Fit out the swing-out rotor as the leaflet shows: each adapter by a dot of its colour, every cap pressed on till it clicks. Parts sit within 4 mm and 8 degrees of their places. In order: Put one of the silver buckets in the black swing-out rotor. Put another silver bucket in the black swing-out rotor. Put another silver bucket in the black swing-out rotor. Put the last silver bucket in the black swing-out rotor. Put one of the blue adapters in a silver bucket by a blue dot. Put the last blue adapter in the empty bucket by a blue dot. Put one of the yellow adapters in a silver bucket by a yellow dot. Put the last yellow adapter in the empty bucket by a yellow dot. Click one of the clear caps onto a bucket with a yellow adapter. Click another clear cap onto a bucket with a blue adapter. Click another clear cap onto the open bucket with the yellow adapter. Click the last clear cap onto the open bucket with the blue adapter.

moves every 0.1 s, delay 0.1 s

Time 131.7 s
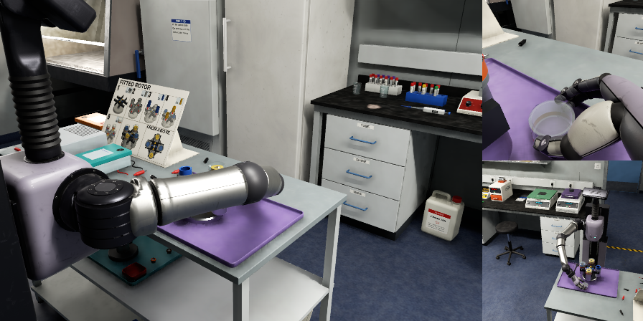C521 R494643547428563529537500593044t513512605i520569606m505568605r492534552e501587447

R499472500t500512498i500494499m500493499r500500498
R499457500t500509499i500496500m500494499r500500498
R499442500t500507499i500497500m500495499r500500498
R499433499t500507499i500498500m500496499r500501499
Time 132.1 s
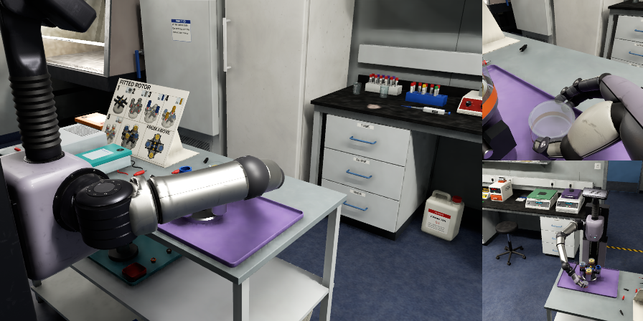C521 R494637547428563529537500593045t513510604i520569605m505568605r492534550e501582446

R498430499t500511499i500495500m500494499r500501499
R496433499500501500500t500517498i499492499m500491498
R488443496499506500500t501522497i499490499m500489498r500501499
R478454493499512499500
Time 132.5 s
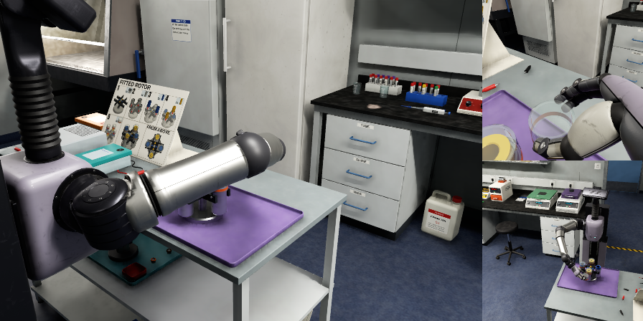C521 R494614547428563529538500593045t512511604i520568605m505568605r492535548e500565442

R467468488499518499500t501520497i499491499r500501499
R459478485499522498500t501517497i499492499m500490498
R455488483499524498500t501515498i499493500m500492499
R454495483499526498500t501514498i500494500
